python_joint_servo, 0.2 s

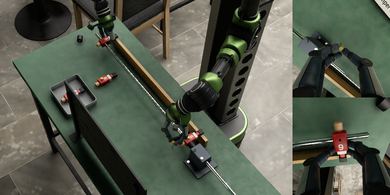R joints 14 -3 92 37 -100 79, 425 -240 70, -3 -2 -100, 2 -100 2, 25, tips 0 -22 145, 12 22 147, -12 19 147. L joints 28 -6 104 36 -73 92, 487 380 136, 26 23 -94, 66 -75 0, 2, tips 0 10 146, 12 -12 147, -12 -5 145. Torso joints 821. Base. Camera 997 987 1530, -31 -48 -82, -85 53 1
right.servo_j([0.237, -0.047, 1.606, 0.654, -1.747, 1.383])
right.gripper.move(0.025)
right.move_thumb(0.000, -0.022, 0.145)
right.move_index(0.012, 0.022, 0.147)
right.move_middle(-0.012, 0.019, 0.147)
left.servo_j([0.493, -0.104, 1.815, 0.634, -1.272, 1.612])
left.gripper.move(0.002)
left.move_thumb(0.000, 0.010, 0.146)
left.move_index(0.012, -0.012, 0.147)
left.move_middle(-0.012, -0.005, 0.145)
torso.move(0.821)
base.move(0.000, 0.000, 0.000)

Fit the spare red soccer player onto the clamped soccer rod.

right.servo_j([0.056, -0.084, 1.646, 0.679, -1.632, 1.523])
right.gripper.move(0.011)
right.move_thumb(0.000, -0.010, 0.142)
right.move_index(0.012, 0.008, 0.143)
right.move_middle(-0.012, 0.012, 0.144)
left.gripper.move(0.000)
left.move_thumb(0.000, 0.006, 0.144)
left.move_index(0.012, -0.004, 0.144)
left.move_middle(-0.012, -0.004, 0.145)
